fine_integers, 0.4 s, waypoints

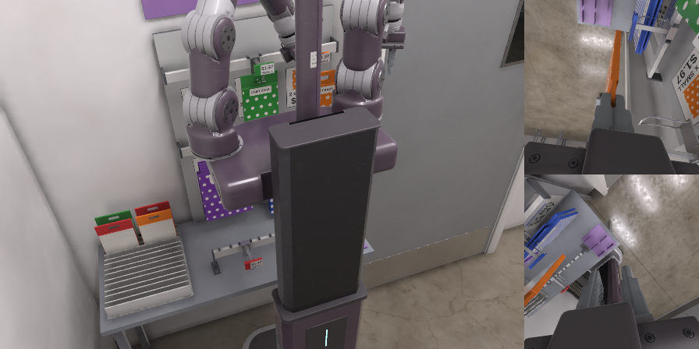R 244 -377 621, 0 -1 -100, -50 -87 0, 26. L 294 -152 625, -1 -36 -93, 100 -3 1, 4. Base. Camera -819 320 1184, 76 -21 -61, -31 -95 -6
24433,-37684,62139,30295,-8088,66,2554,29440,-15246,62509,20515,19830,-3805,429,0,0,0

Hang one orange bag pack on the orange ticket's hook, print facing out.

24400,-37581,62175,30298,-8090,68,2554,29651,-15783,62471,20191,20061,-3825,0,1,-5,0
